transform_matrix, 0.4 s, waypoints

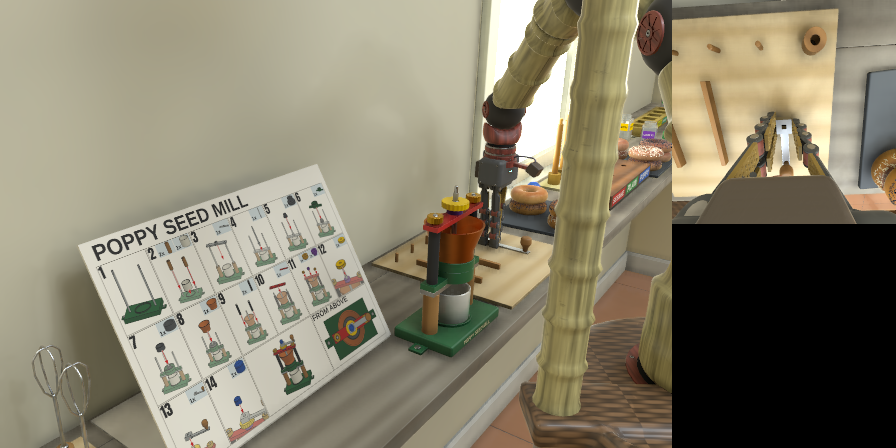R 725 121 29, 0 0 -100, 81 -59 0, 24. Base. Camera -594 388 564, 93 5 -36, 5 -100 -1
matrix: 0.588 0.809 0.000 0.725 0.809 -0.588 0.003 0.121 0.002 -0.002 -1.000 0.029; gripper: 0.024
base: 0.000 0.000 0.000

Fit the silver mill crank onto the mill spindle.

matrix: 0.581 0.814 -0.001 0.725 0.814 -0.581 0.002 0.122 0.001 -0.002 -1.000 0.033; gripper: 0.014
